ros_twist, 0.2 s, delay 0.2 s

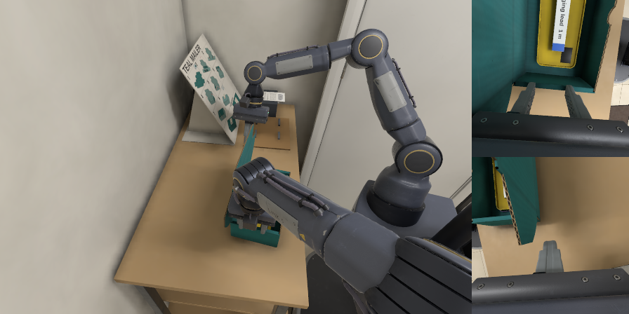R 562 -160 119, -3 38 -93, 100 6 -1, 0. L 458 130 84, 1 -11 -99, -100 -7 0, 48. Base. Camera 387 474 680, 23 -68 -70, -95 -33 0

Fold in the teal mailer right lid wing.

right_twist: {linear: {x: -0.108, y: 0.017, z: 0.000}, angular: {x: -0.04, y: -0.27, z: -0.04}}
right_gripper: {position: 0.000}
left_twist: {linear: {x: -0.002, y: 0.001, z: 0.001}, angular: {x: 0.00, y: 0.00, z: 0.00}}
left_gripper: {position: 0.049}
cmd_vel: {linear: {x: 0.000, y: 0.000}, angular: {z: 0.00}}
